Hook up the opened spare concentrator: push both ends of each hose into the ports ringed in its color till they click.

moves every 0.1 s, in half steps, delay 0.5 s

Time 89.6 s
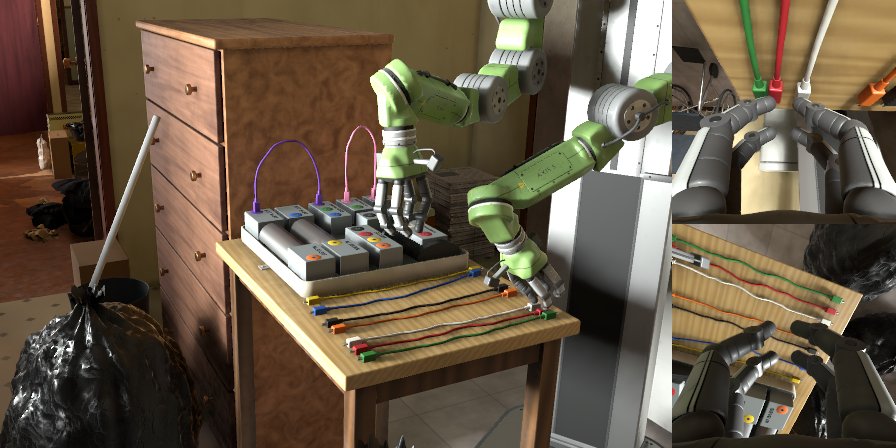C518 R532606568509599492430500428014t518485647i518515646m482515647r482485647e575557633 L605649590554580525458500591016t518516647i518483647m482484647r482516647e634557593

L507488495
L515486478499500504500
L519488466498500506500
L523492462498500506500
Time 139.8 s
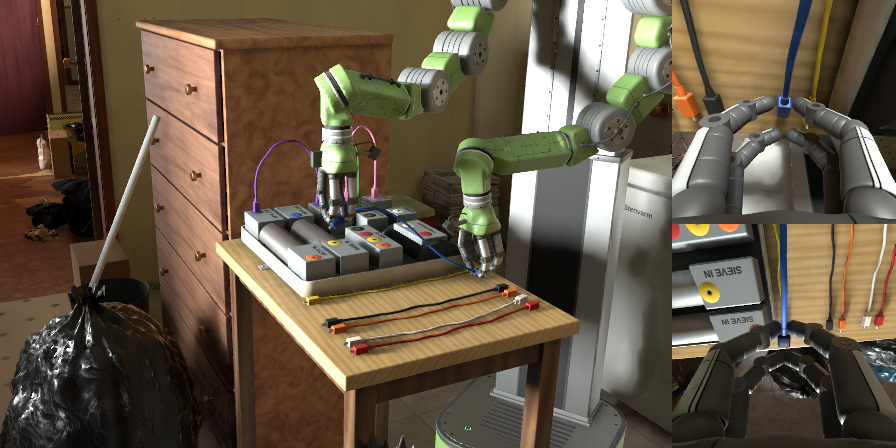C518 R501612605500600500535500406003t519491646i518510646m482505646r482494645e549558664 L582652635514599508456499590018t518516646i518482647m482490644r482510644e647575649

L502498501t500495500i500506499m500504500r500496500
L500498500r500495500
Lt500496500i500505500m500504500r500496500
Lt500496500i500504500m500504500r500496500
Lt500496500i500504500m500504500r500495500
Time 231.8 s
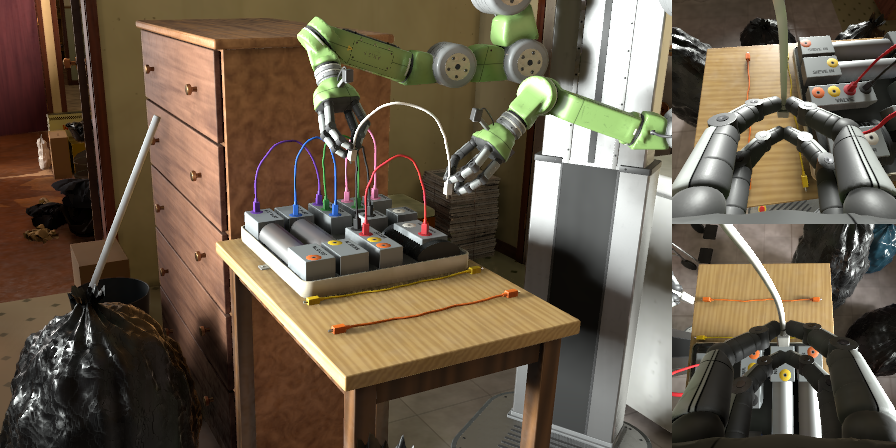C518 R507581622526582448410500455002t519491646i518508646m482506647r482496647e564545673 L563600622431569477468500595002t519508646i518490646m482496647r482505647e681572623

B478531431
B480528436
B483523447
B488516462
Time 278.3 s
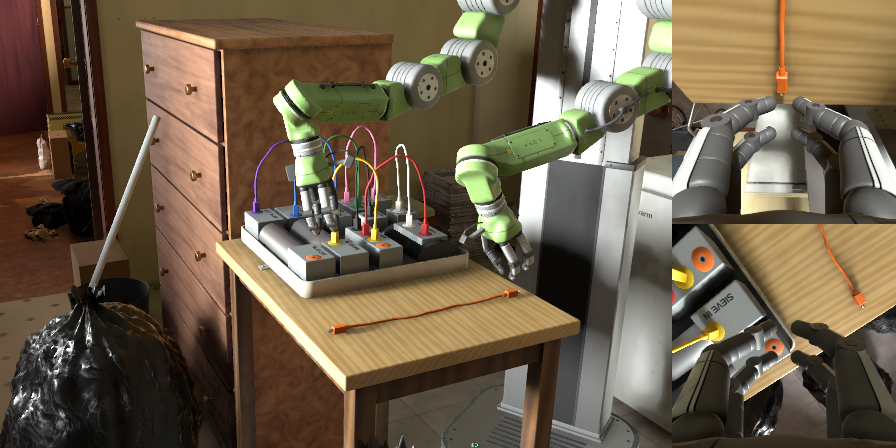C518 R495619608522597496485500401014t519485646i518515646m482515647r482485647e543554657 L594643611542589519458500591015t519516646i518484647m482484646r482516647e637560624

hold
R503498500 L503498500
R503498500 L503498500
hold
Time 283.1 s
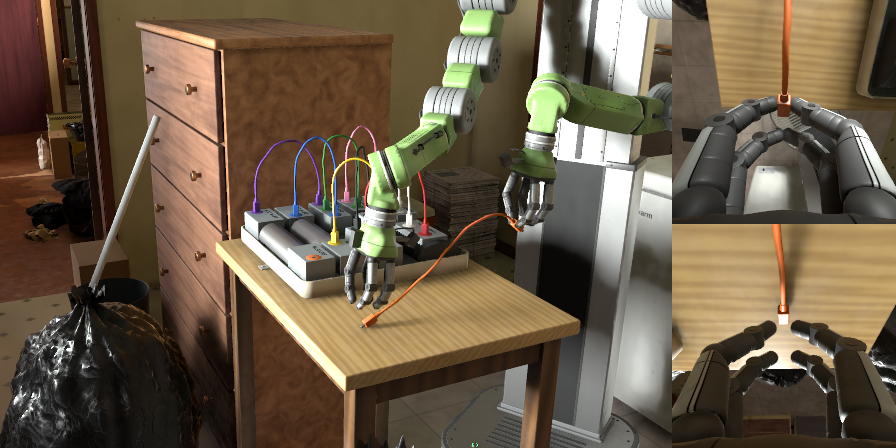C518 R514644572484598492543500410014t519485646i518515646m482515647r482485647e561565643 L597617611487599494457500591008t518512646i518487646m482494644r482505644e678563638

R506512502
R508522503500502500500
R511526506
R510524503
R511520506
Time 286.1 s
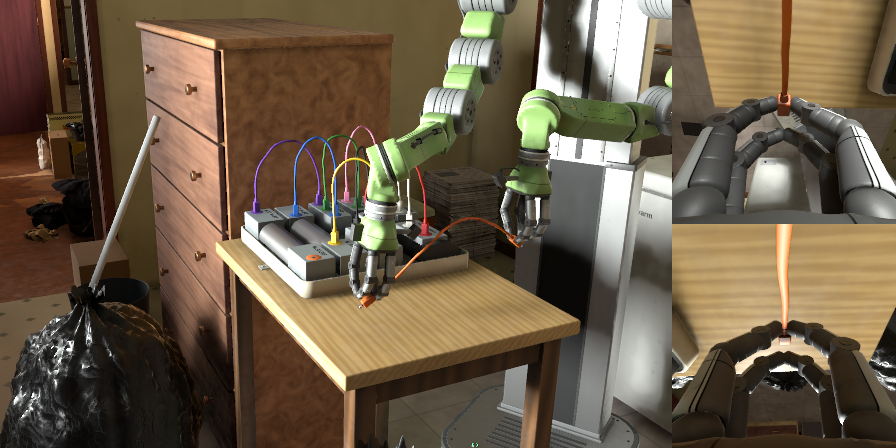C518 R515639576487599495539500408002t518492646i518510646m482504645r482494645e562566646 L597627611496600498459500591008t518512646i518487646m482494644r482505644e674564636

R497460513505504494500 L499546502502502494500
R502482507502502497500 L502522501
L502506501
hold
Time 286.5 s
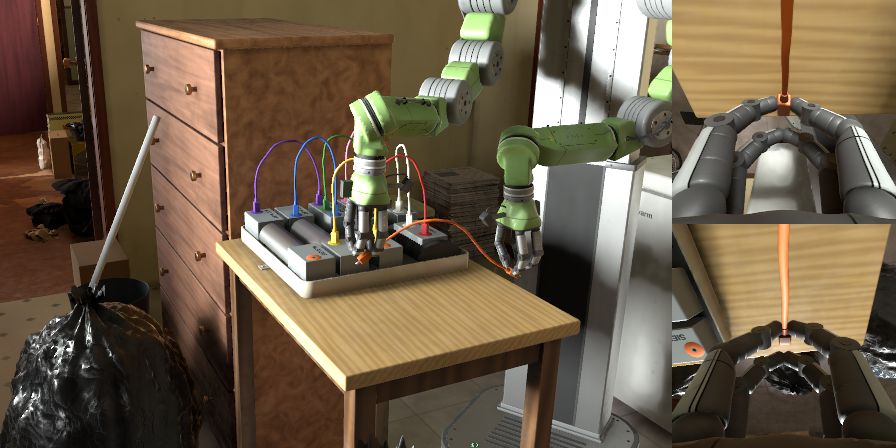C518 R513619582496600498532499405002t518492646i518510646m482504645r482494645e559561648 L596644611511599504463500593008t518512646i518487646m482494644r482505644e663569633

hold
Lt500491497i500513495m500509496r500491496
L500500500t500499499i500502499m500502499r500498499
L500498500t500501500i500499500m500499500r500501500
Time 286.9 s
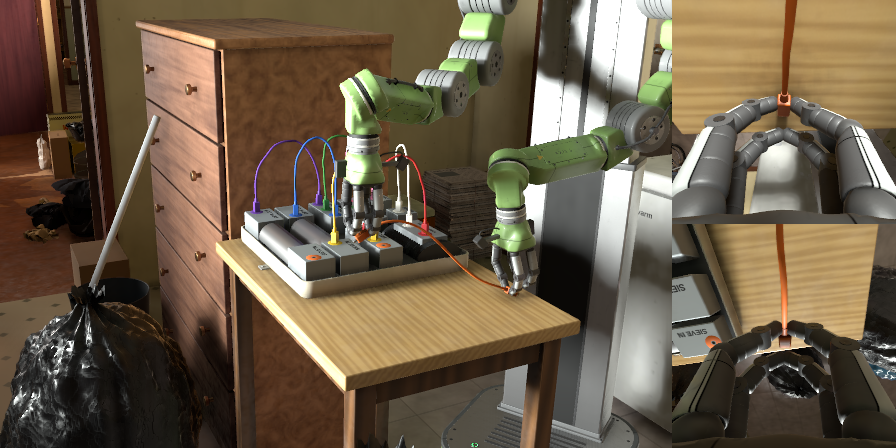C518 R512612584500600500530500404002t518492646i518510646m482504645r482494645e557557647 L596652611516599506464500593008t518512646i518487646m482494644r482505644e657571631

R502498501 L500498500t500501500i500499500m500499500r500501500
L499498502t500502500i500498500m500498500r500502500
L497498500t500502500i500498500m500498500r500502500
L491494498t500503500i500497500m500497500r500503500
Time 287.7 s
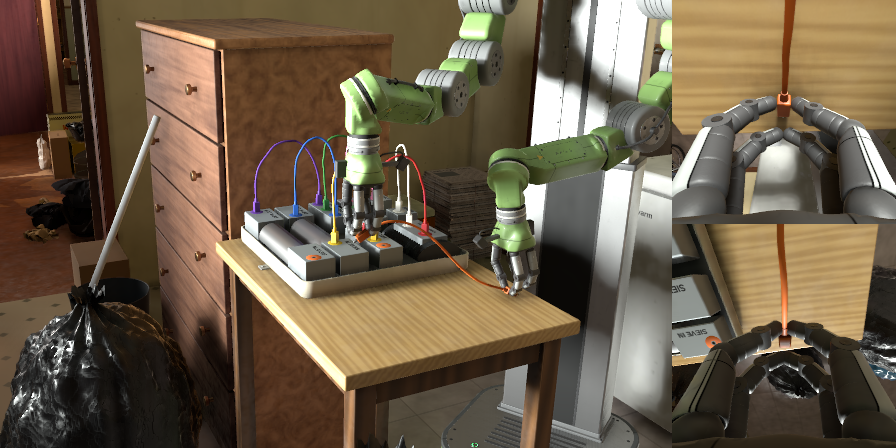C518 R512612584500600500530500404002t518492646i518510646m482504645r482494645e557557647 L596652611515599506464500593014t518514647i518485647m482492644r482507645e657571631

L502498501m500497501r500503501
hold
hold
hold
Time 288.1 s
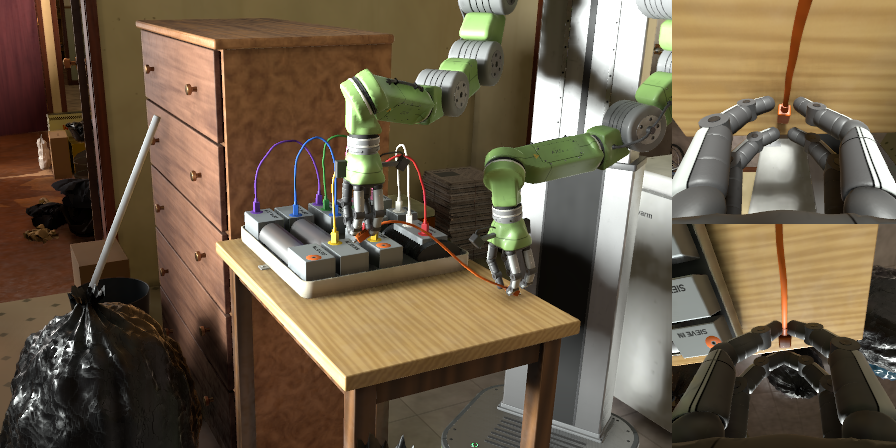C518 R512612584500600500530500404002t518492646i518510646m482504645r482494645e557557647 L594651610515599506463500593018t518517647i518483647m482487645r482513646e655571630

hold
L503500502t500495500i500505500m500504500r500495500
L505500504
Lt500495500i500505500m500505500r500495500
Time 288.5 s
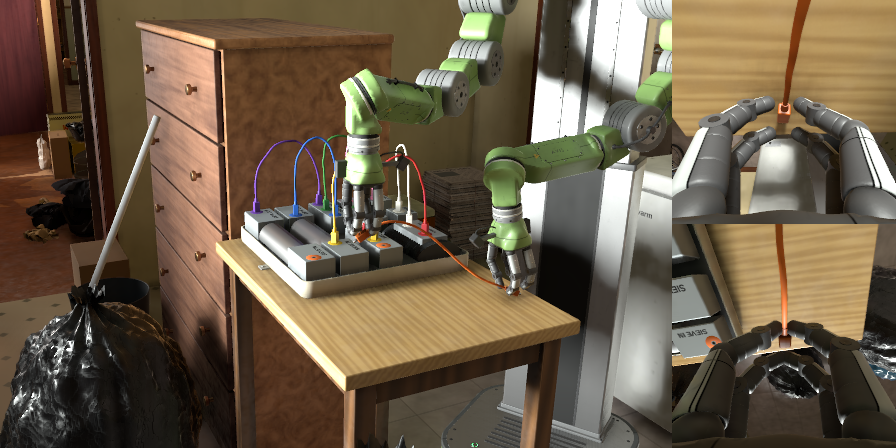C518 R512612584500600500530500404002t518492646i518510646m482504645r482494645e557557647 L594651610515599506463500593018t518517647i518483647m482484646r482516646e655571630

Lt500495500i500505500m500505500r500495500
Lt500495500i500505500m500505500r500495500
Lt500495500i500505500m500505500r500495500
Lt500500499i500501500m500505500r500495500
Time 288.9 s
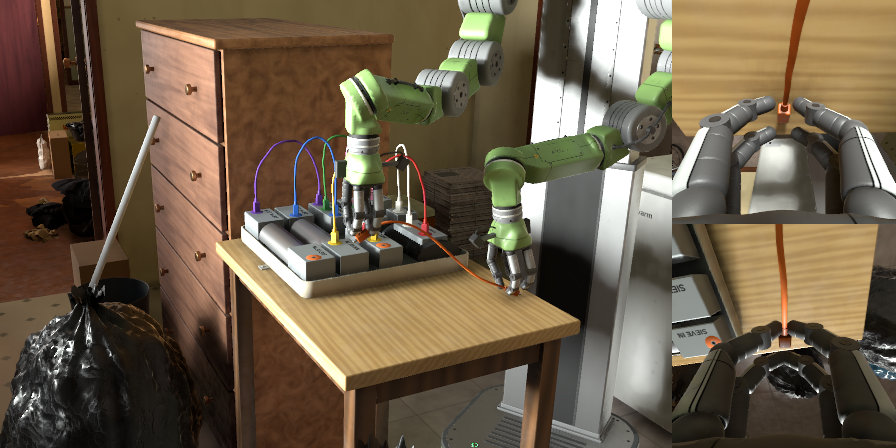C518 R512612584500600500530500404002t518492646i518510646m482504645r482494645e557557647 L594652610515599506463500593014t518514647i518484647m482485646r482515647e655571630

Lt500501499m500505500r500495500
Lm500505500r500495500
Lm500506500r500494500
Li500503499m500505499r500495499
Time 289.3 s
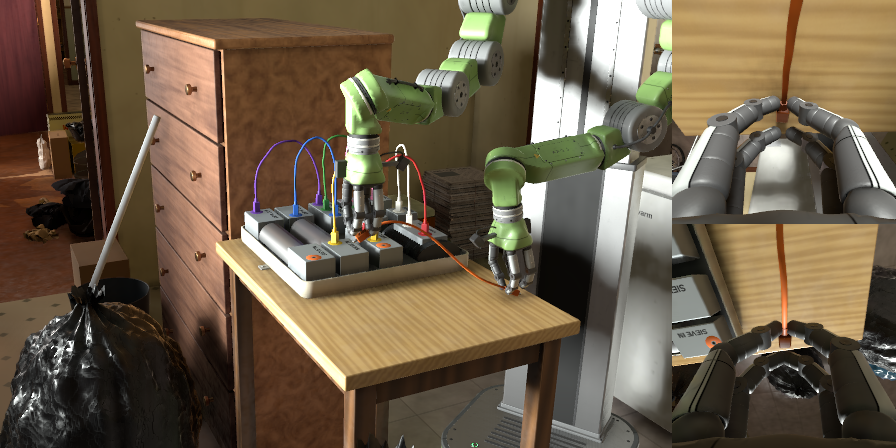C518 R512612584500600500530500404002t518492646i518510646m482504645r482494645e557557647 L594651610515599506463500593005t518509647i518489647m482490647r482509647e655571630

L502496501500500503500t500493497i500512495m500512494r500488494
L502480501496500512500t500486494i500521490m500521488r500479488
R500496503 L500460500490502525500t500486494i500521490m500521488r500478488
R498484509501506496500 L495432506486508537500t500486494m500521488r500478488
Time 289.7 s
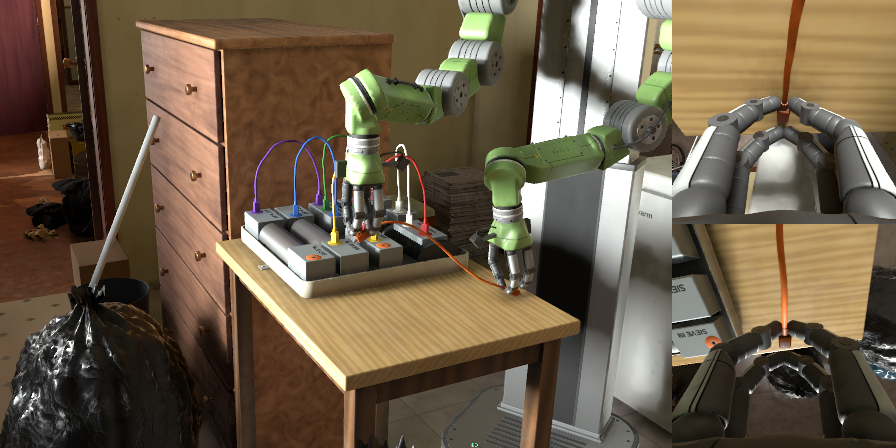C518 R512612584500600500530500404002t518492646i518510646m482504645r482494645e557557647 L594652610515599506463500593006t518511647i518489647m482493648r482506648e655571630

R493468515502514491500 L488406516487514543500t500486493i500522489m500522487r500477487
R483450525502524484500 L473390527489524540500t500484492i500524487m500525485r500475485
R476440534505532478500 L457388535491534531500t500482491i500527485m500527484r500472483
R471440541504536475500 L441394540495540526500
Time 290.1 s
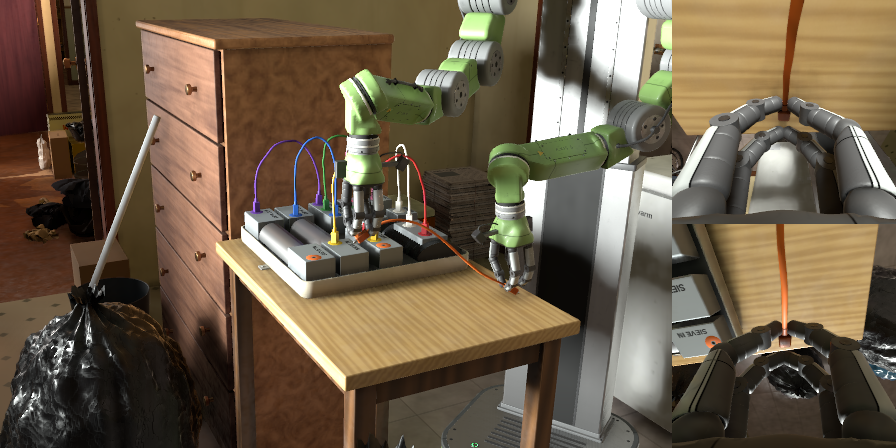C518 R512612584500600500530500404002t518492646i518510646m482504645r482494645e557557647 L594649610510599504463500593002t518509646i518491647m482495647r482505648e658571631

R469446542501538473500 L428398540499542524500e478498493
R469456542499540472500 L418408537500544526500e461502492
R470462545498540470500 L409416535500544526500
R473476547495542471500 L400430533505544527500
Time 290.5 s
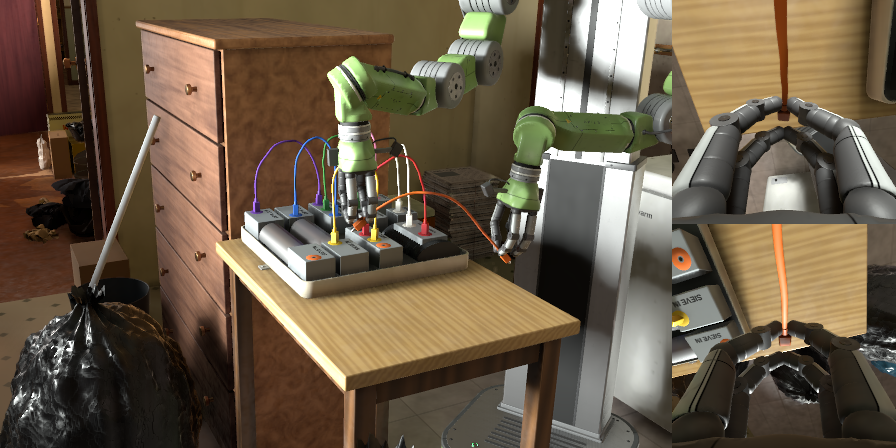C518 R510605587508600501518499402002t518492646i518510646m482504645r482494645e554552647 L589630613482598496475500597002t518509646i518491647m482495647r482505647e673568636

R472488549494544472500e462488536 L394440531506546528500
R469502549491546470500e462508542 L389456525508550529500e453506491
R466514550486546469500e476508524 L387474521511552529500e410498475
R465532551484548469500 L391496516513552526500
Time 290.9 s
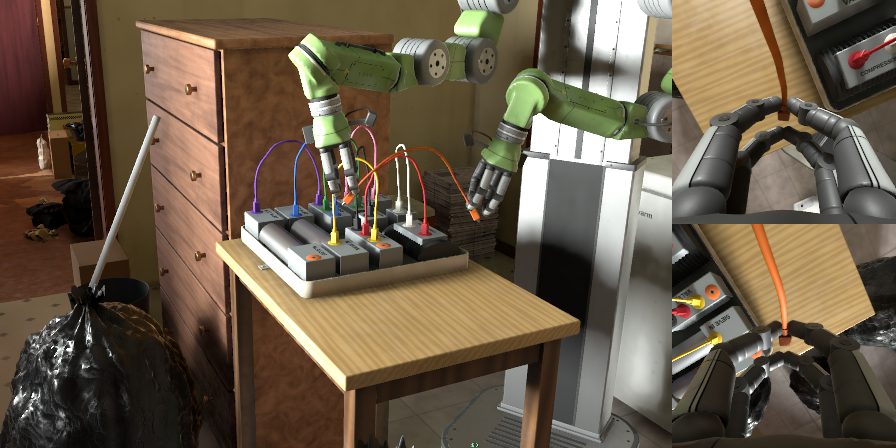C518 R504595595526596497490500400002t518492646i518510646m482504645r482494645e545541650 L573610621465593502505500600002t518509646i518491647m482495647r482505647e671567635

R466552550482550471500 L403520513517552524500
R466570547480550474500 L425548505518552522500
R467580542477548477500 L447568499518550522500
R474576533481540482500 L474572495515540517500
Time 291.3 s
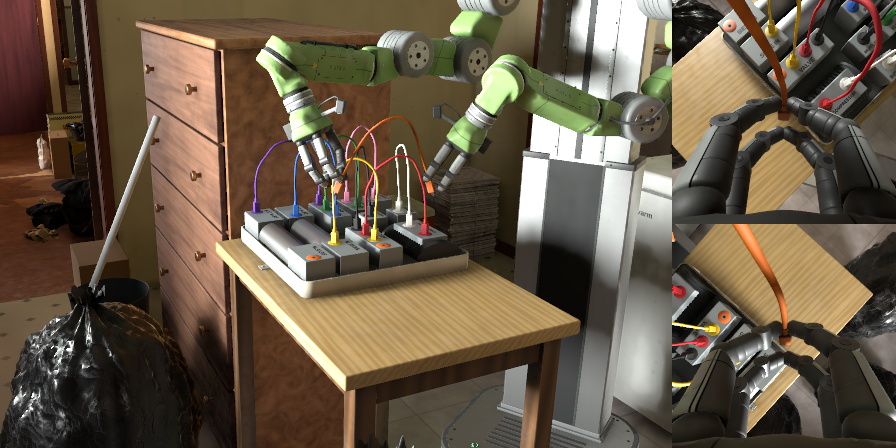C518 R498593605543588481460500409002t518492646i518510646m482504645r482494645e537537657 L550599627450585520538501592002t518509646i518491647m482495647r482505647e656567632

R483560522484530488500 L492562494511528511500
R493532509491516495500 L504538495508516506500
R501510506
R503496502500502503500
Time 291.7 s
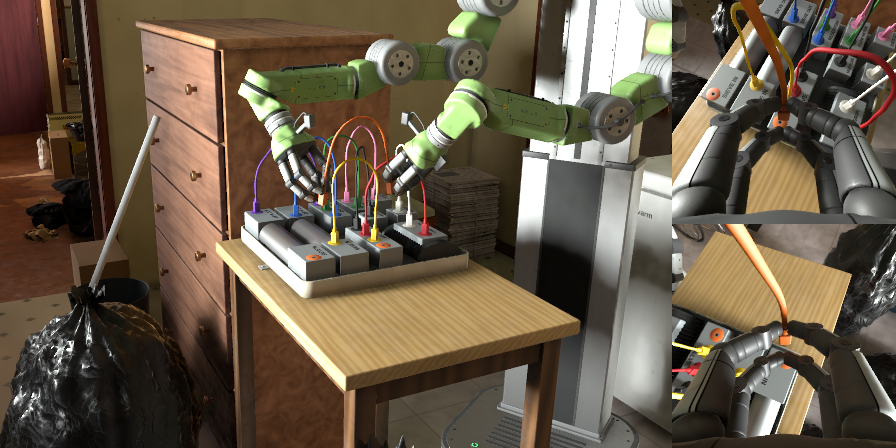C518 R490605614548574454431500428002t518492646i518510646m482504645r482494645e532543668 L531605630451573548570499572002t518509646i518491647m482495647r482505647e637566625

Re504526501 L504500501
R504498501
hold
R503502500 L502502501e496488499
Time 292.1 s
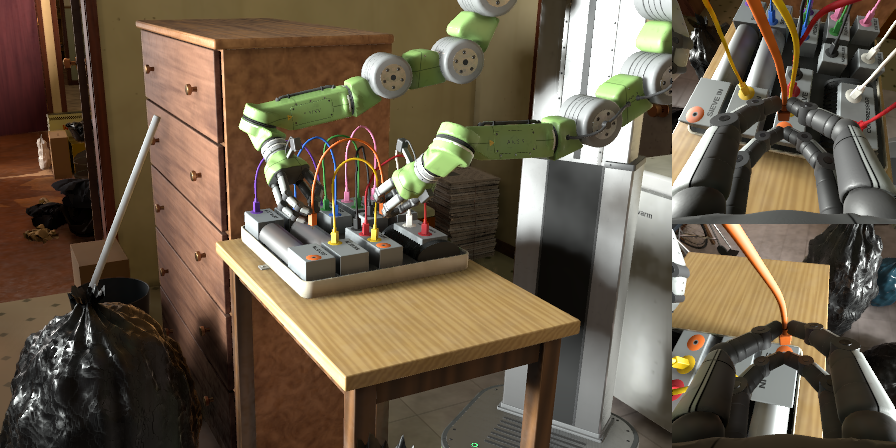C518 R486615617544565439419500442002t518492646i518510646m482504645r482494645e530551675 L529615630456565562581500558002t518509646i518491647m482495647r482505647e628566619

R504518498502500501500 L502520501497500498500
R507538498505500504500 L503538502495500496500
R508552499506500505500 L503552502494500495500
R504548498507500508500 L500548503492500497500
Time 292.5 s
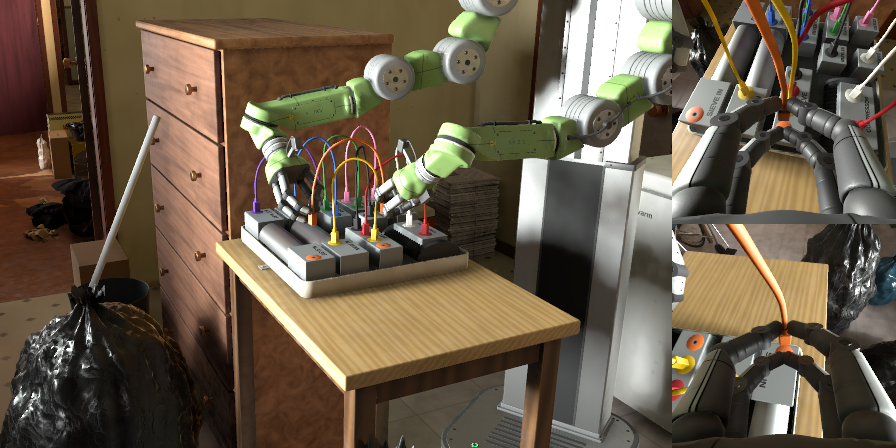C518 R486615617543566439418500442002t518492646i518510646m482504645r482494645e531552675 L529615630456565561581500558002t518509646i518491647m482495647r482505647e628566619

R506540499 L502540504
R506528499505500504500 L503528502497500498500
R504516501 L504518501
R503510500 L502512501497498500500
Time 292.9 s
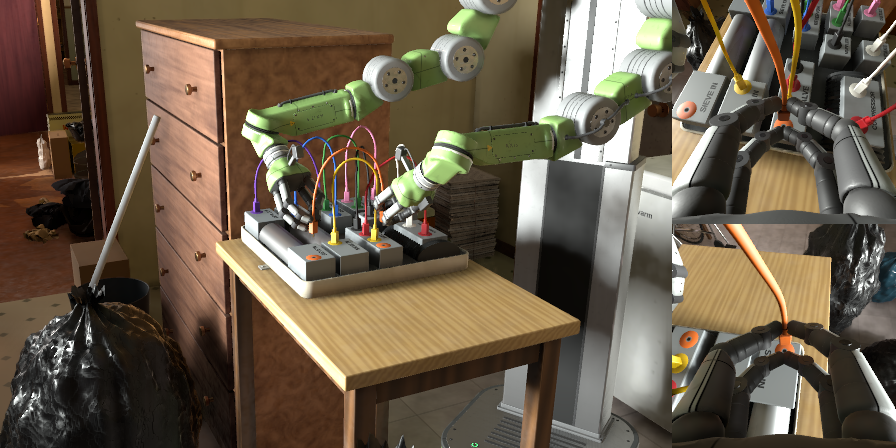C518 R486621617543567440419500442002t518492646i518510646m482504645r482494645e530553675 L529621630457568560581499558002t518509646i518491647m482495647r482505647e627565619

R504510501 L503510500
R503508500 L504510501498500499500
R503504502508500506500 L504504498492500494500
R501498506517500514500 L504500498481500488500
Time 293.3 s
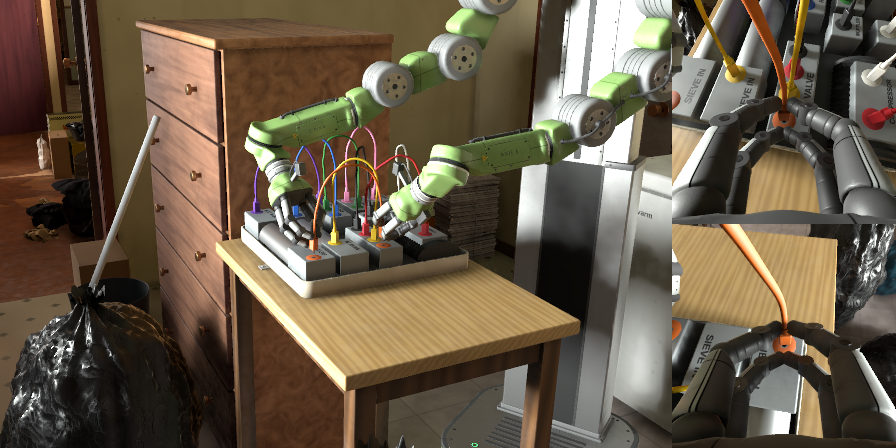C518 R487629617541571442419500442002t518492646i518510646m482504645r482494645e530555674 L529629630459570558582499558002t518509646i518491647m482495647r482505647e625566619

R501496506523500516500 L505498497477500484500
R502498504525500517500 L507498498477500484500
R503500502525500517500 L506500499478500483500
R504504501522500515500 L504504501478500483500
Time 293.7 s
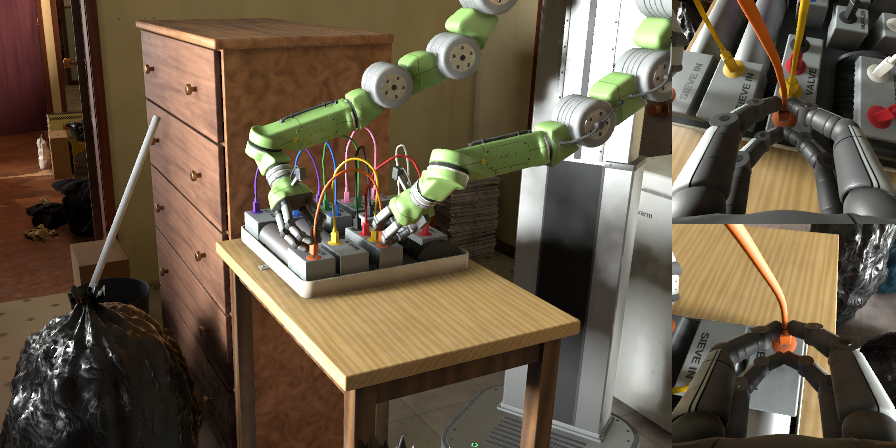C518 R487631616541571443419500442002t519492646i518510646m482504645r482494645e530556673 L529631630459571557581500558002t518509646i518491647m482495647r482505647e625566619

R506516502515500510500e516516492 L506516499484500488500e487488507
R508526503 L507528501
R508536506 L510536500
R509542507 L511542499
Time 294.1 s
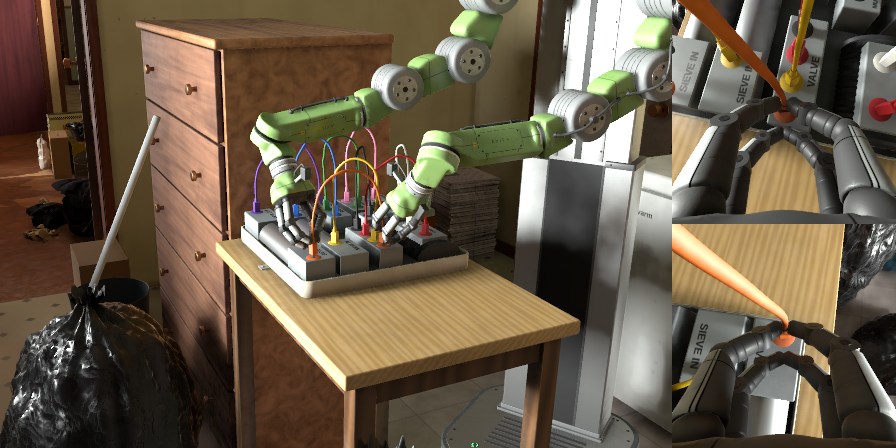C518 R486630618532583454419499442002t519493646i518510646m482504645r482494645e535557672 L529630629467583546581500559002t518509646i518491647m482495647r482505647e623564621

R509542505 L514546498
R508544506 L511546499
R508546506 L508544499
R508542506 L508542499
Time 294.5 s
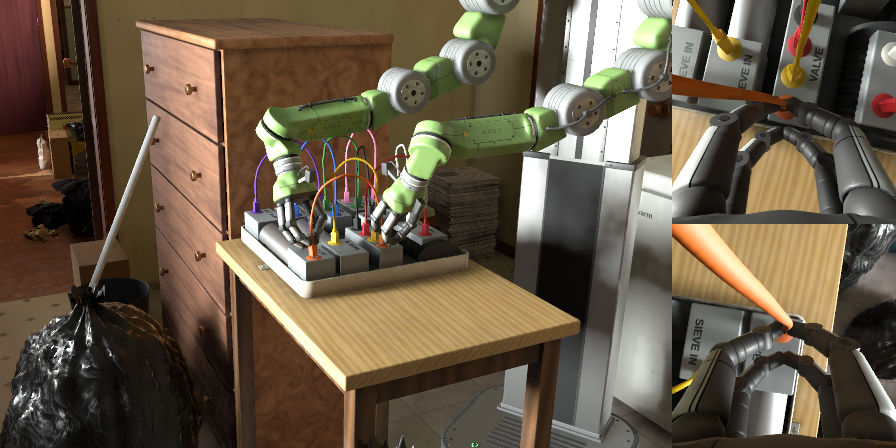C518 R485631618526588460419498442000t519494645i518509645m482504645r482494645e539559671 L529631629471588539581501559002t518509646i518491646m482495647r482505647e620562623

R508528503 L508528499
R504514501 L506512499
R504502501 L504502501
R504494501 L503494502
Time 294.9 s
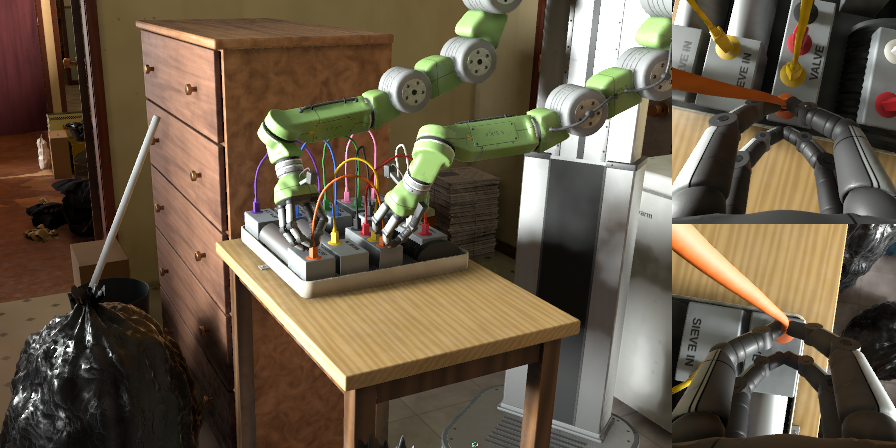C518 R486632618525588459419496442000t519494645i518509645m482504645r482494645e538559671 L529632629469587539581502559002t519508646i518491646m482495647r482505647e620562622

R504492501 L503492502
hold
R504494501 L504494501
Rt500512495i500481492m500485492r500516492
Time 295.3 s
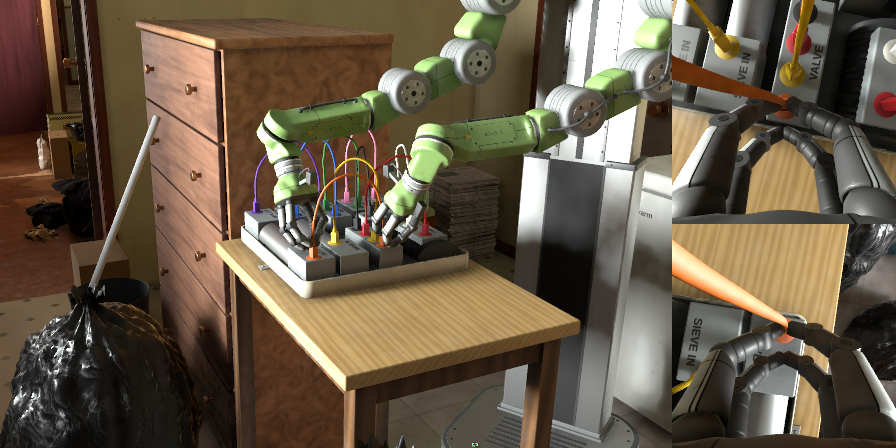C518 R486632618526588460419498442000t519494645i518509645m482504645r482494645e538560671 L529632629471587539581501559002t519509646i518491646m482495647r482505647e620562623

Rt500510496i500484493m500487494r500513494
Rt500512494i500481491m500485492r500516492
Rt500515492i500478489m500482490r500518490
Lt500483491i500526486m500526484r500474484
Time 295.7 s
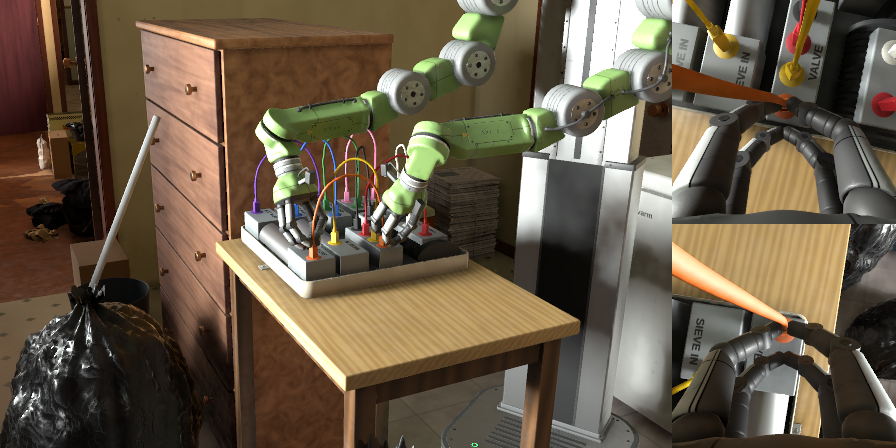C518 R486632618527588462419500442001t519493646i518510646m482504645r482494645e539559671 L529632629473588538581499559002t519509646i518491646m482495647r482505647e620562623

Rt500508495i500486493m500490494r500511494 Lt500490495i500517492m500516491r500484490
R503494502t500499499i500498498m500503499r500498499 L504494498t500500499i500503498m500500497r500500497
Rt500494500i500505500m500510501r500491501 Lt500505500i500494500m500491499r500509499
R499488507t500494501 L507488495t500505500i500493500m500491500r500509500
R492474517t500494501i500506501r500493502 L517476485t500505500i500493500m500492501
R483456528t500498501i500503501 L525458474t500502501i500497501e519502492
R474430536i500501501 L533434465500500500500i500499500e526502490
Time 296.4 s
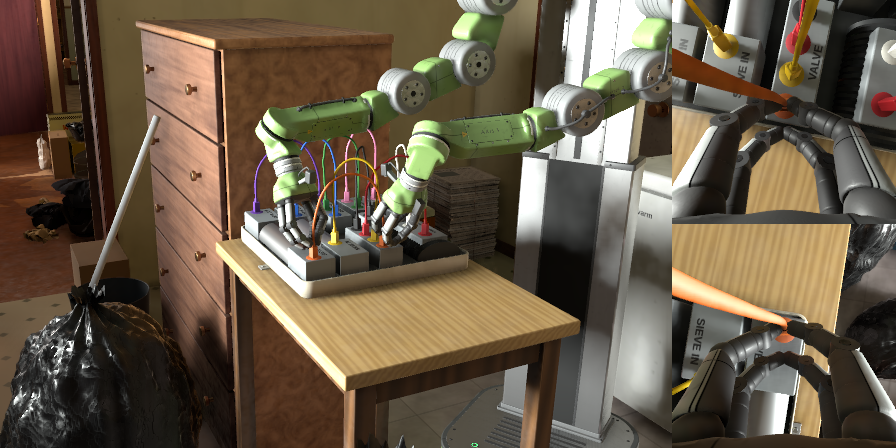C518 R486631618527589462419500442002t519492646i518510646m482505645r482494645e539559671 L529631629473588538581499558002t519509646i518491646m482495647r482505647e621562623

R470410538t500501500i500499500e485474506 L534412463t500499500e523488490
R476394530 L528396471i500501500
R488392521 L519392482
R497386513 L509386489
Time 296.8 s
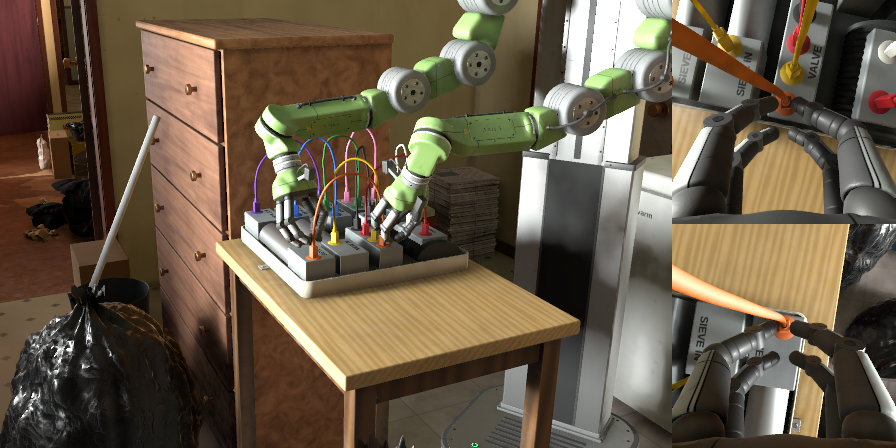C518 R485629619527588462419500442013t519485647i518514646m482514646r482486646e539558672 L530629628473588538581500558013t519515646i518485646m482487646r482513646e622561623

R503392510 L506392492
R502412507 L505412494
R502438507 L505438497
R502468504 L504468498
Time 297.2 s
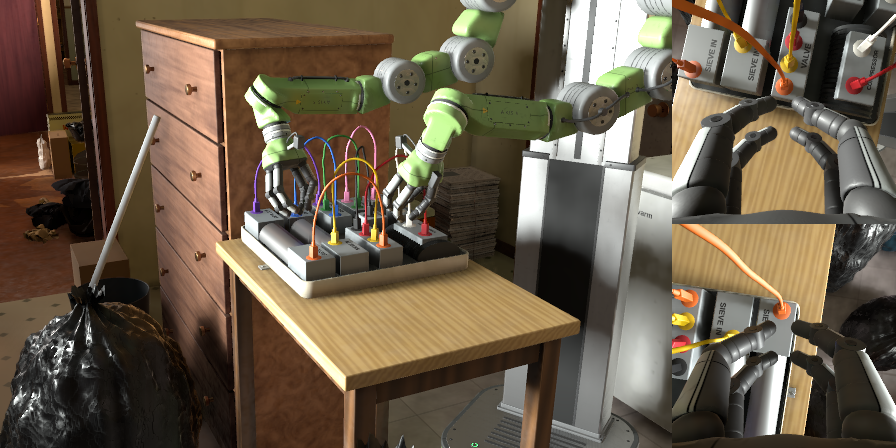C518 R479612626526588462419499442014t519485647i518515647m482515646r482485647e536553674 L536612621472588538581500559014t519515647i518485646m482485646r482515647e627560621

R502488501
hold
hold
hold
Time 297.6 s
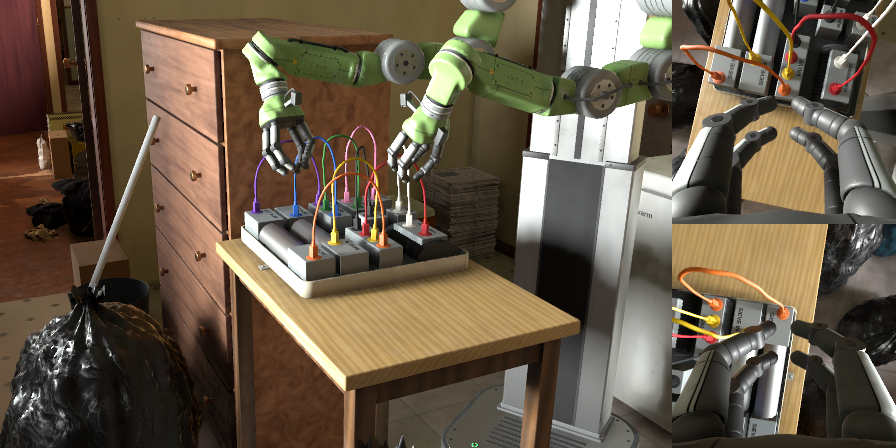C518 R478591628526589462419499442014t519485647i518515647m482515646r482485647e536542675 L537591619472588538581501559013t519515647i518485647m482485646r482515647e626551620

hold
R506498499 L504498501
R506498499
hold
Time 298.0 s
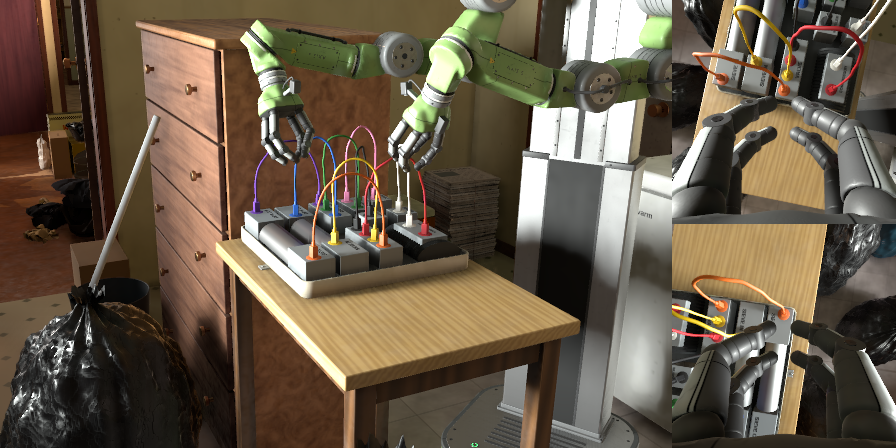C518 R478587629527588462419500442014t519485647i518515647m482515646r482485647e535539675 L537587618473588538581500558013t519515647i518485647m482485646r482515647e626549620

hold
hold
hold
hold
hold
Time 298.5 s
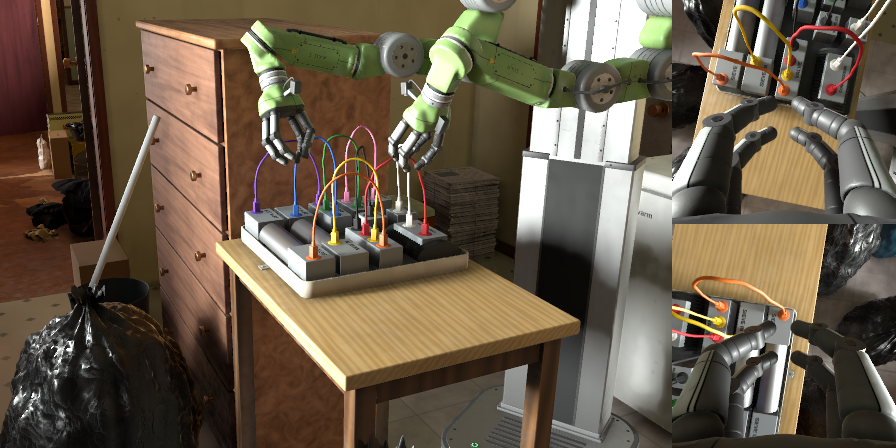C518 R478587629527588462419500442014t519485647i518515647m482515646r482485647e535539675 L537587618473588538581500558013t519515647i518485647m482485646r482515647e626549620

hold
hold
hold
hold
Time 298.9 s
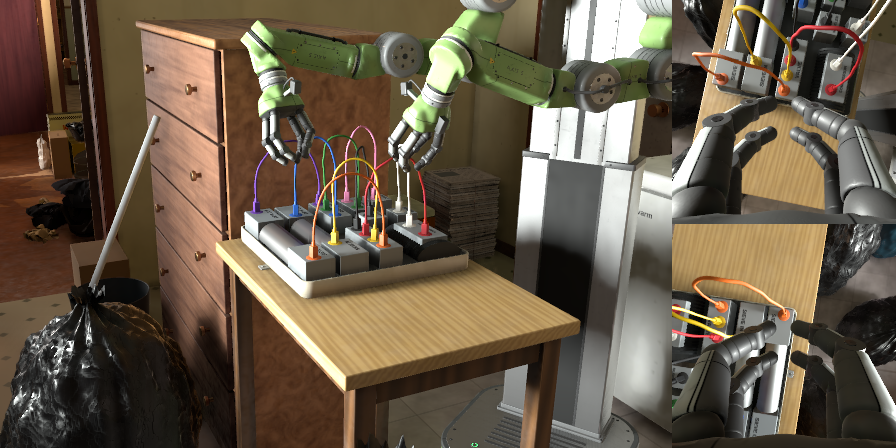C518 R478587629527588462419500442014t519485647i518515647m482515646r482485647e535539675 L537587618473588538581500558013t519515647i518485647m482485646r482515647e626549620

hold
hold
hold
hold
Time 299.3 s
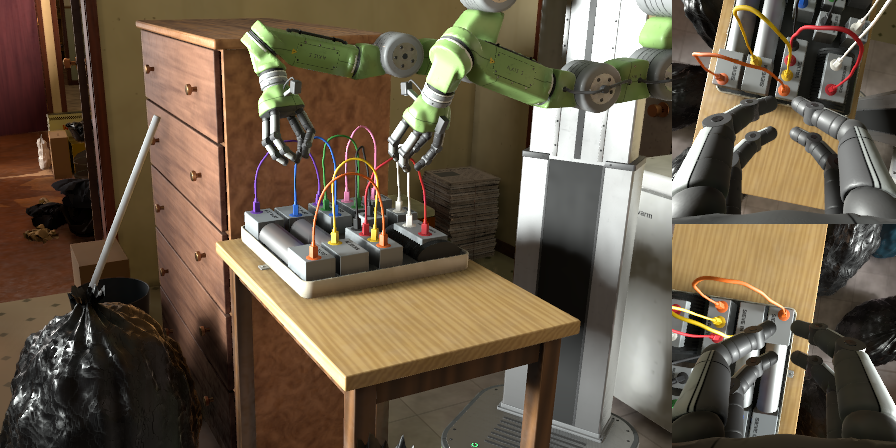C518 R478587629527588462419500442014t519485647i518515647m482515646r482485647e535539675 L537587618473588538581500558013t519515647i518485647m482485646r482515647e626549620

done
